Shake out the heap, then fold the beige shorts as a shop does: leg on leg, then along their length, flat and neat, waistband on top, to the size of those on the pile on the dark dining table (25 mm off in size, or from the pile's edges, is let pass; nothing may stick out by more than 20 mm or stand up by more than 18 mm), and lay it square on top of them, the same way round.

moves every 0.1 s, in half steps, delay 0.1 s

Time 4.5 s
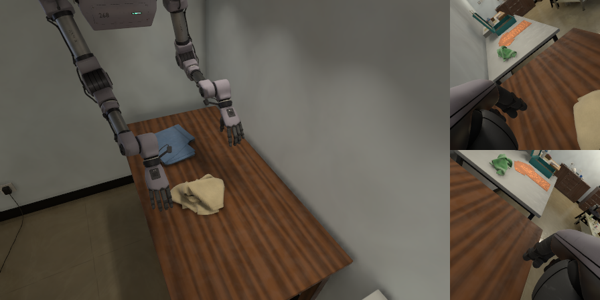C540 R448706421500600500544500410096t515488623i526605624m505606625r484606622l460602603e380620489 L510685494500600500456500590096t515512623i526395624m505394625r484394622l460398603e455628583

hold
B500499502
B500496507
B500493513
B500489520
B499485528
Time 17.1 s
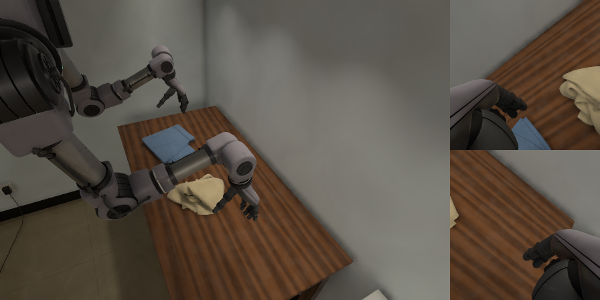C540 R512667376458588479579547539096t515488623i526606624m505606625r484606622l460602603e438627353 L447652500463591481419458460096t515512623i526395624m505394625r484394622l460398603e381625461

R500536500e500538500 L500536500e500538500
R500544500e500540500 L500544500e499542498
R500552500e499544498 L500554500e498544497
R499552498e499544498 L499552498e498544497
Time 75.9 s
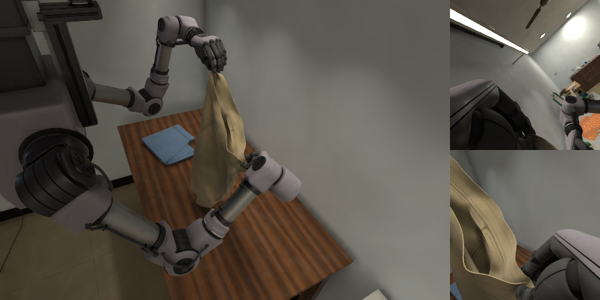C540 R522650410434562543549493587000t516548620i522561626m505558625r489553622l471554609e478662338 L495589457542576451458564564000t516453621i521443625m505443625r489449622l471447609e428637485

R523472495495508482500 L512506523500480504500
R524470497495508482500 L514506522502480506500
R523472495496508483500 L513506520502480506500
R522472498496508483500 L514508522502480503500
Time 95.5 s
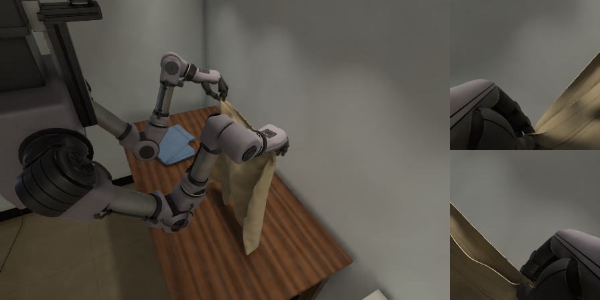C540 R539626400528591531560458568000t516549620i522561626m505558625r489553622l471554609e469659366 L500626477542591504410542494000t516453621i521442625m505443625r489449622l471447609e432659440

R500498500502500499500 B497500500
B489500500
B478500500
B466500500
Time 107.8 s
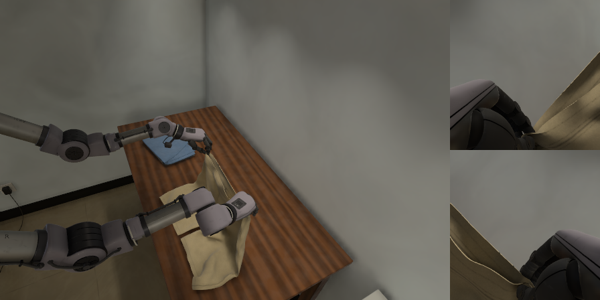C540 R524688392528591532560458568000t515549620i522561626m505558625r489553622l471554609e422650332 L486688469542591503410542493000t516453621i521442625m505443625r489449622l471447609e376649425

R485498491 L483500492 B509500500
R483500492 L483500492 B510500500
R482500490 L482500490 B511500500
R481500489 L480500491 B512500500
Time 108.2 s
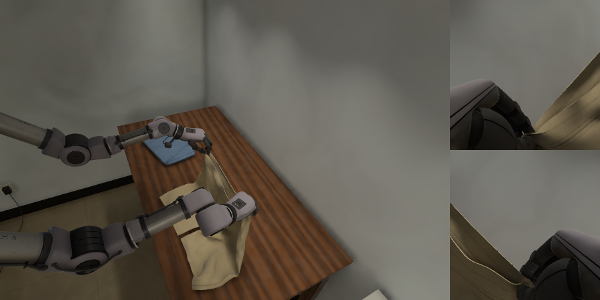C540 R524688392528591532560458568000t515549620i522561626m505558625r489553622l471554609e422653332 L486688469542591503410542493000t516453621i521442625m505443625r489449622l471447609e376653424

R482498490 L480498491 B512500500
R479500490 L479500490 B512500499
R478500488 L478500488 B512500499
R477500486 L476502489 B513500500
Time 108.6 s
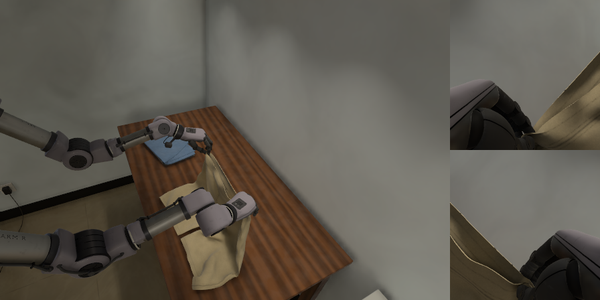C540 R524688392528591532560458567000t515549620i522561626m505558625r489553622l471554609e422657333 L486688469542591503410542494000t516453621i521442625m505443625r489449622l471447609e377657424

R475500487 L476500489 B514500500
R476498489 L476498489 B515500500
R474498486 L473500487 B515500499
R474500486 L473500487 B515500500
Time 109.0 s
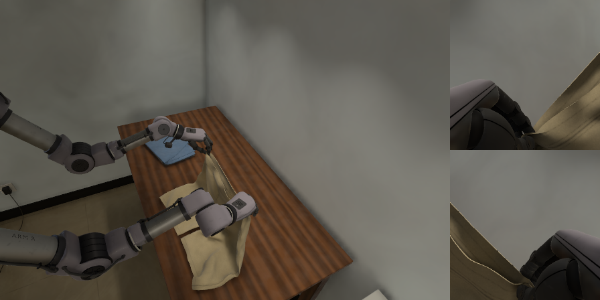C540 R525688392528591532560458567000t515549620i522561626m505558625r489553622l471554609e422662333 L487688469542591503410542494000t516453621i521442625m505443625r489449622l471447609e377661424

R471500485 L473500487 B516500500
R474500488 L474500488 B516500500
R475500487 L474500488 B516500499
R471500485 L471500485 B516500499
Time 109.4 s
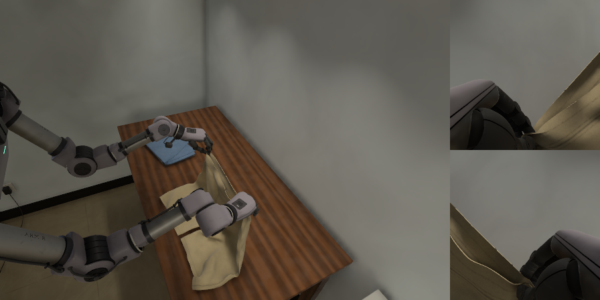C540 R525688392528591532561458567000t515549620i522561626m505558625r489553622l471554609e422666334 L487688469542591503410542494000t516453621i521442625m505443625r489449622l471447609e378665423

R470500483 L471500485 B517500499
R471500485 L471500485 B517500500
R471498485 L470500486 B517500500
R471498485 L470500486 B517500500
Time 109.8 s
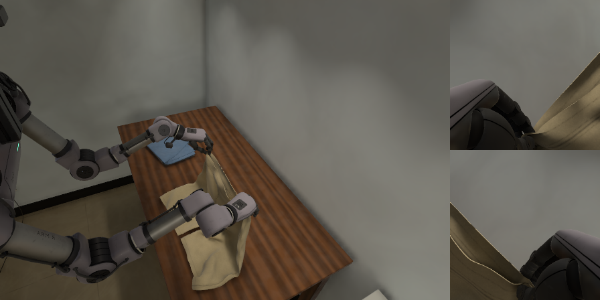C540 R525688392528591532561458567000t515549620i522561626m505558625r489553622l471554609e423669334 L487688469542591503410542494000t516453621i521442625m505443625r489449622l471447609e380669423

R469502484 L469500484 B518500499
R469500484 L470500486 B518500499
R471498485 L470500486 B517500500
R469500484 L469502484 B517500500
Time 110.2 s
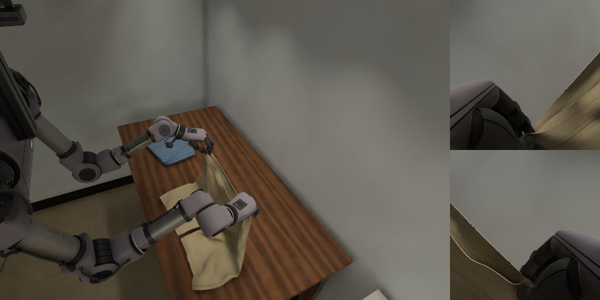C540 R525688392528591532561458567000t515549620i522561626m505558626r489553622l471554609e423673336 L487688469542591503410542494000t516453621i521442625m505443625r489449622l471447609e381672423

R469500484 L469500484 B518500500
R470500483 L470500486 B518500499
R470500483 L470500486 B518500499
R470500483 L469500484 B518500500
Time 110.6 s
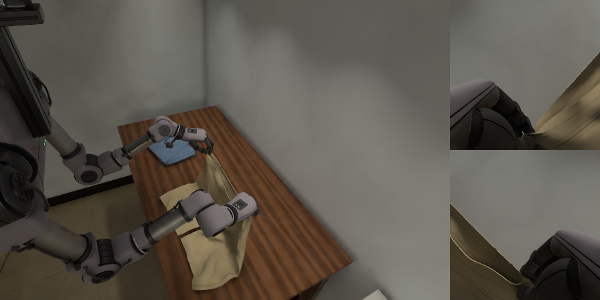C540 R525688391529591532561457567000t515549620i522561626m505558626r489553622l471554609e423674336 L488688469542591503410542494000t516453621i521442625m505443625r489449622l471447609e382674422

R470500483 L469500484 B518500500
R469500484 L471500485 B518500500
R469498484 L470500486 B517500499
R471498485 L470500486 B517500499
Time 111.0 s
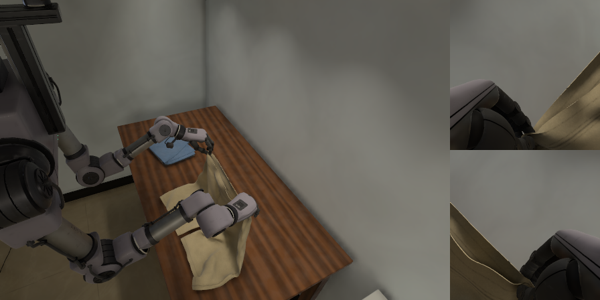C540 R525688391528591531561458567000t515549620i522561626m505558626r489553622l471554609e424676337 L488688469542591503410542494000t516453621i521442625m505443625r489449622l471447609e383675422

R471500485 L470500486 B517500500
R471500485 L471500485 B517500500
R471500485 L471500485 B517500500
R471500485 L473500487 B516500499
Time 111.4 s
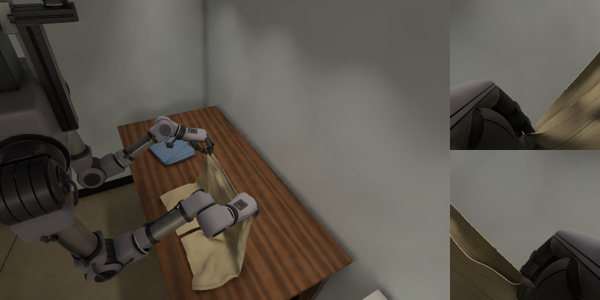C540 R525688391529591531561458567000t515549620i522561626m505558626r489553622l471554609e424677338 L488688468542591503410542494000t516453621i521442625m505443625r489449622l471447609e384676421

R474498486 L474500488 B515500499
R473500487 L473500487 B515500500
R475500487 L473500487 B515500500
R478500488 L476500489 B514500500
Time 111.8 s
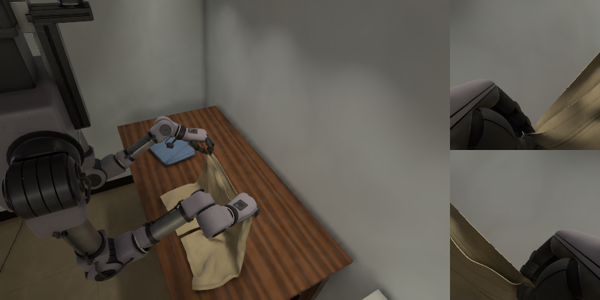C540 R526688391529591531561458567000t515549620i522561626m505558626r489553622l471554609e424677339 L488688468542591503410542494000t516453621i521442625m505443625r489449622l471447609e386677420

R475500487 L475500487 B514500499
R475498487 L476500489 B514500500
R475500487 L476500489 B514500500
R479500490 L479500490 B512500500
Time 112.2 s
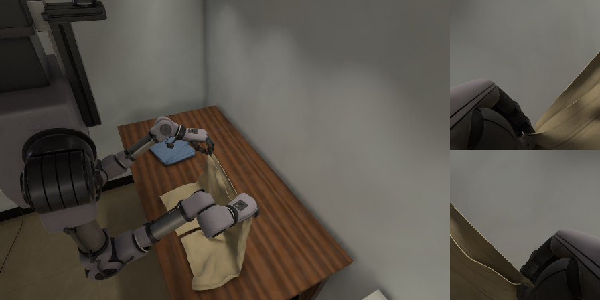C540 R526688391529591531561458567000t515549620i522561626m505558626r489553622l471554609e424677340 L488688468542591503409542495000t516453621i521442625m505443625r489449622l471447609e386677419

R479500490 L479500490 B512500499
R481500489 L480500491 B511500499
R482500490 L481498493 B511500500
R483498492 L483500492 B510500500
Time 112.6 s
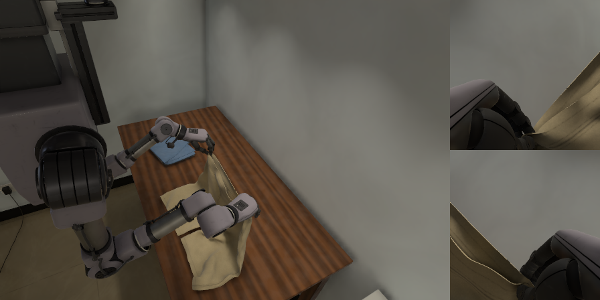C540 R526688391529591531561458567000t515549620i522561626m505558626r489553622l471554609e424677341 L489688468542591503410542495000t516453621i521442625m505443625r489449622l471447609e387676419

R483500492 L483500492 B510500500
R485500491 L484500494 B509500500
R487498491 L486500493 B508500500
R487500494 L487500494 B508500500
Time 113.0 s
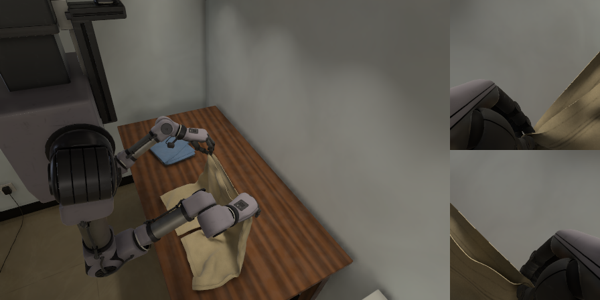C540 R526688391529591531561458567000t515549620i522561626m505558626r489553622l471554609e424676341 L489688468542591503410542495000t516453621i521442625m505443625r489449622l471447609e388676418

R487500494 L487500494 B507500500
R490498495 L490500495 B506500500
R491500494 L490500495 B506500499
R491500494 L491500496 B505500499
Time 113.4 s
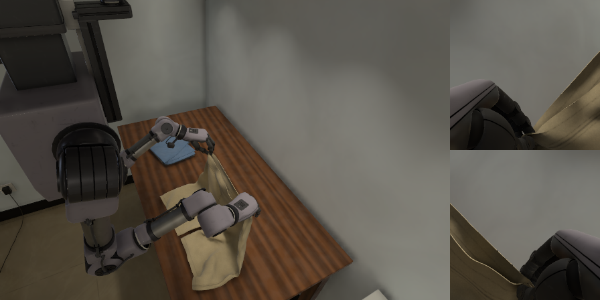C540 R526688391529591531561458567000t515549620i522561626m505558626r489553622l471554609e423676342 L489688468542591503409542495000t516453621i521442625m505443625r489449622l471447609e388675417

R495498496 L494498499 B504500500
R493500497 L493500497 B503500500
R495500496 L493500497 B503500500
hold
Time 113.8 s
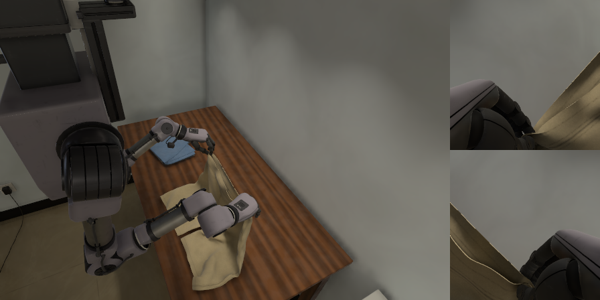C540 R526688391529591531561458567000t515549620i522561626m505558626r489553622l471554609e423676342 L489688468542591502409542495000t516453621i521442625m505443625r489449622l471447609e388675417

R499498498 L500500500 B501500500
R497500499 L497500499
hold
hold
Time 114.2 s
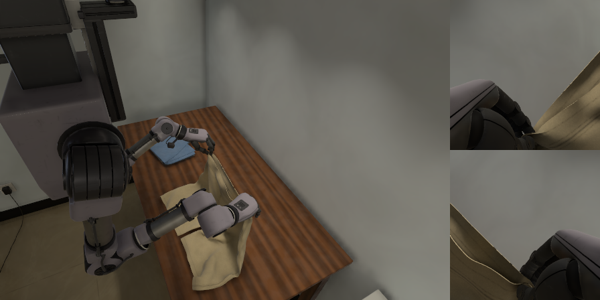C540 R526688391529591531561458567000t515549620i522561626m505558626r489553622l471554609e423676342 L489688468542591502409542495000t516453621i521442625m505443625r489449622l471447609e388675417

hold
L500498500
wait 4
R506504501 L504506502
R510510505 L510512505
R518516510498500501500 L517518508499500503500
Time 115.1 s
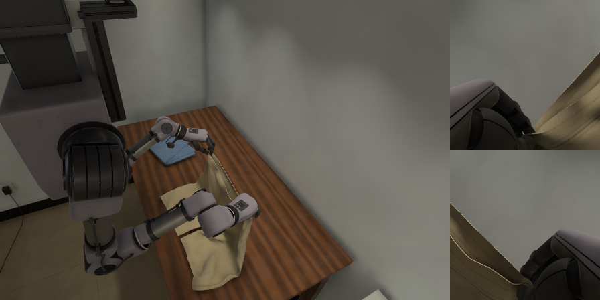C540 R526689391528591531561458567000t515549620i522561626m505558626r489553622l471554609e423676342 L489689468542591502409542495000t516453621i521442625m505443625r489449622l471447609e388675417

R524522511 L522522512499498503500
R530528514497498502500 L527530513499498503500
R533532515 L530534514499498503500
R534534516497500502500 L532536517500498504500
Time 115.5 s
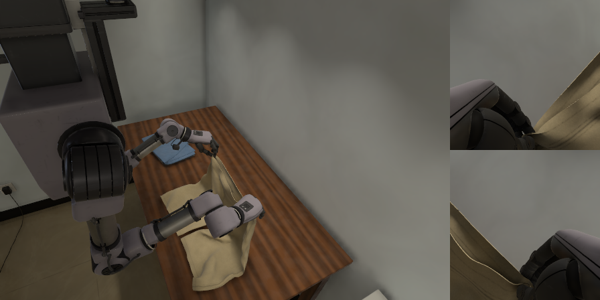C540 R531694393527591530561460568000t515549620i522561626m505558626r489553622l471554609e429677343 L494694470540591502409541494000t516453621i521442625m505443625r489449622l471447609e391676420

R534536516497500502500 L532536517
R534536516 L531536516500500504500
R534536516497500502500 L532536517500498504500
R534534516495500503500 L534536516500498504500
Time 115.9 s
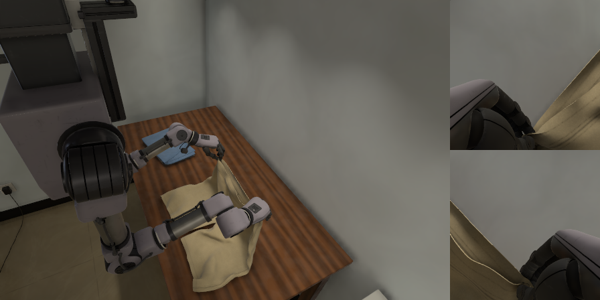C540 R538702397525592528562462569000t515549620i522561626m505558626r489553622l471554609e436677344 L501702474538593502408538493000t516453621i521442625m505443625r489449622l471447609e397677425

R534534516495500503500 L532536517500500504500
R533536515495500503500 L531536516500500507500
R531538516496500505500 L532536517500500507500
R534538516496500505500 L534536516500500507500
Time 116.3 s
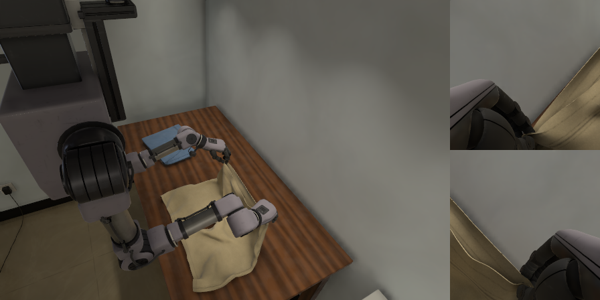C540 R546711401522594525563467571000t515549620i522561626m505558625r489553622l471554609e446677348 L508711478533594502406533493000t516453621i521442625m505443625r489449622l471447609e405677431

R534536516495500503500 L531536516
R531536516495500503500 L531538516500498504500
R530538514495500503500 L530538517500500507500
R531538516493500504500 L531536516500500507500
